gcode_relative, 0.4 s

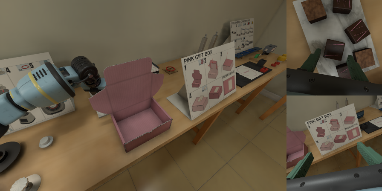R 350 -448 330, 88 23 -42, 26 -97 0, 110. L 651 216 66, 36 0 -93, 0 -100 0, 65. Base. Head 0 43. Camera 207 0 469, 73 0 -68, 0 -100 0

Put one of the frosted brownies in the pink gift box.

T2 G91 G1 X12.6 Y0.6 Z-29.8
